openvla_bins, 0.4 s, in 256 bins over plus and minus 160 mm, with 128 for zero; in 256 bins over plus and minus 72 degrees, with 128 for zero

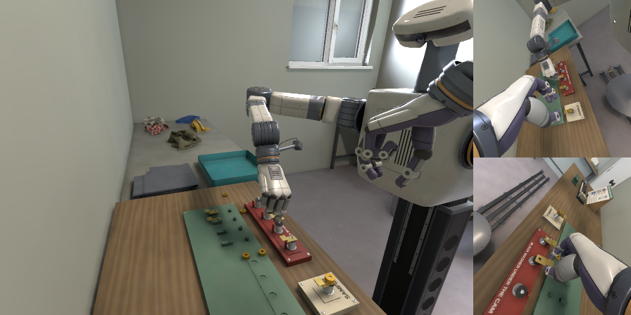R 101 155 664, -12 91 39, 31 41 -86, 5, tips 15 33 124, 15 62 126, 7 44 66, -10 41 59, -22 40 53. L 250 28 400, -1 94 34, 54 29 -79, 25, tips 15 -27 124, 24 -67 125, 6 -67 125, -10 -40 66, -21 -39 59. Base. Camera 457, 0 -94 -35

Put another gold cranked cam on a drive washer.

126 132 128 128 128 128 0 128 128 128 128 128 128 128 128 128 128 128 128 128 128 128 128 128 128 128 128 128 67 128 128 128 128 128 128 128 128 128 128 128 128 128 128 128 128 128 128
